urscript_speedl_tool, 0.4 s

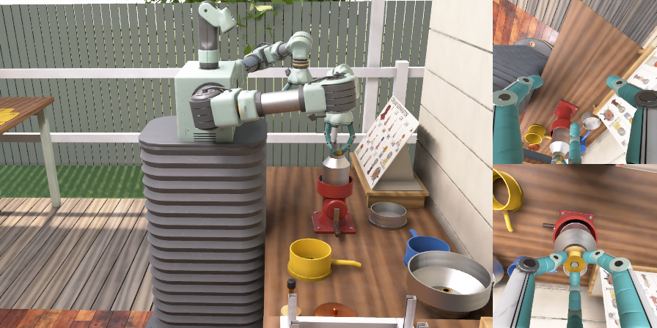R 298 575 1615, 0 100 0, 43 0 90, 28, tips 0 -22 147, 19 11 146, -19 11 146. L 203 513 1950, 0 100 0, 54 0 84, 108, tips 0 62 147, 54 -31 147, -54 -31 147. Base. Camera 861, 0 36 93, 100 1 0

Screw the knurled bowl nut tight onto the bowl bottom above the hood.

speedl(in_tool([0.000, -0.001, 0.001, 0.00, 0.00, -0.69]), a=5) # right
rq_move(191) # right
set_thumb([0.000, -0.026, 0.005]) # right
set_index([0.028, 0.016, 0.006]) # right
set_middle([-0.023, 0.018, 0.006]) # right
speedl(in_tool([0.000, 0.000, 0.000, 0.00, 0.00, 0.00]), a=5) # left
rq_move(60) # left
set_thumb([0.000, 0.000, 0.000]) # left
set_index([0.000, 0.000, 0.000]) # left
set_middle([0.000, 0.000, 0.000]) # left
set_base([0.000, 0.000, 0.000])
